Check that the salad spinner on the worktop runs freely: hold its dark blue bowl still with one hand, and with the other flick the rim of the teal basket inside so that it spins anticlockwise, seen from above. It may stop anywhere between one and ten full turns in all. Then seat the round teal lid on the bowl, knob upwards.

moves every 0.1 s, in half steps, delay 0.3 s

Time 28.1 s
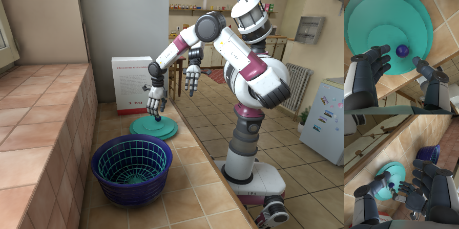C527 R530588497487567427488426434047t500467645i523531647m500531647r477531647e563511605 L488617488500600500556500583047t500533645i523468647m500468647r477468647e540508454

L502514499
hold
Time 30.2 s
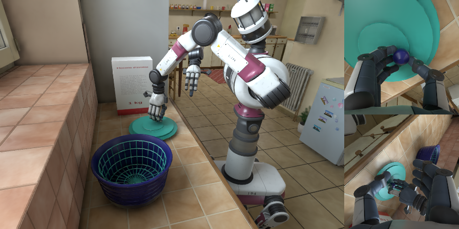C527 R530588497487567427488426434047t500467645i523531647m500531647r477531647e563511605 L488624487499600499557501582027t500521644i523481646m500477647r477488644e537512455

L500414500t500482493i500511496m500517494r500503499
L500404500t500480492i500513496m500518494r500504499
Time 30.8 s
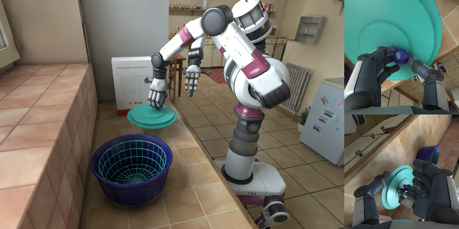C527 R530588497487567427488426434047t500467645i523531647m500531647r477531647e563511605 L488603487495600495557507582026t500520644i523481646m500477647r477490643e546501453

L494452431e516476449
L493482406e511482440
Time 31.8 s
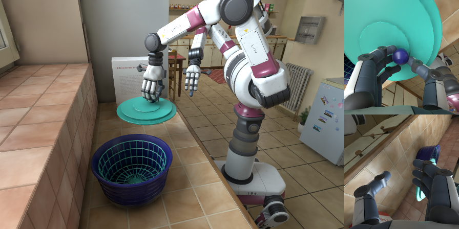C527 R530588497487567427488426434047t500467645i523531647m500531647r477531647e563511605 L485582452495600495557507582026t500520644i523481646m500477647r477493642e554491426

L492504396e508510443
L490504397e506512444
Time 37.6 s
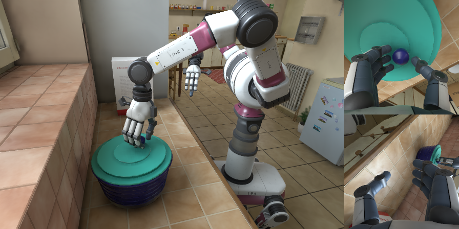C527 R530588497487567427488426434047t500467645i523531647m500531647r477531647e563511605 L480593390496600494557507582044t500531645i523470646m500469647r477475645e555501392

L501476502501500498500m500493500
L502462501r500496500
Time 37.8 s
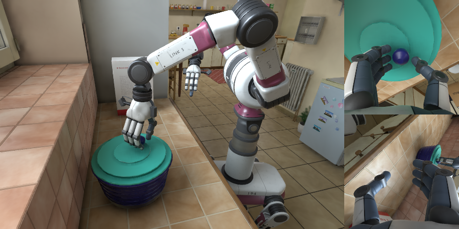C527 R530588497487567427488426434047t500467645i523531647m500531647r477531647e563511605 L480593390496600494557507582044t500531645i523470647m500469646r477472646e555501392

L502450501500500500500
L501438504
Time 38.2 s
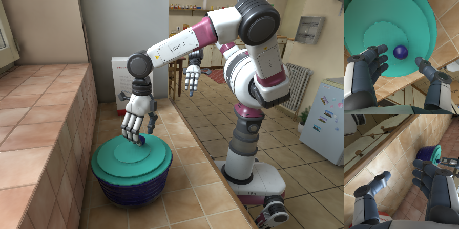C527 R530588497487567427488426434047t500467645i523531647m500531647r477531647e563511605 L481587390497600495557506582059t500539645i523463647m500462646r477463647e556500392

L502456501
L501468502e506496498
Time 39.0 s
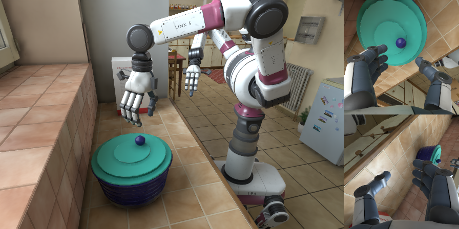C527 R530588497487567427488426434047t500467645i523531647m500531647r477531647e563511605 L481571391497600495557506582060t500539645i523463646m500462646r477462647e561496394

hold
hold
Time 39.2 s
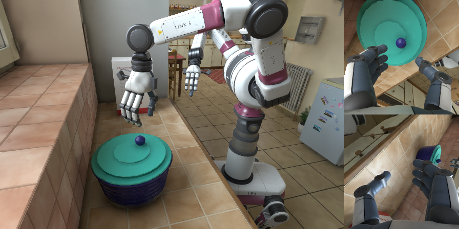C527 R530588497487567427488426434047t500467645i523531647m500531647r477531647e563511605 L481571391497600495557506582060t500539645i523463646m500462646r477462647e561496394

hold
hold
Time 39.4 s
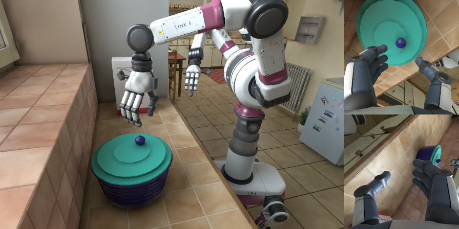C527 R530588497487567427488426434047t500467645i523531647m500531647r477531647e563511605 L481571391497600495557506582060t500539645i523463646m500462646r477462647e561496394

hold
hold
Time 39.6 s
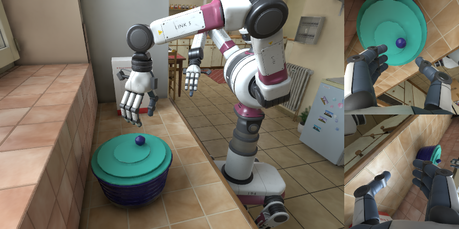C527 R530588497487567427488426434047t500467645i523531647m500531647r477531647e563511605 L481571391497600495557506582060t500539645i523463646m500462646r477462647e561496394

done
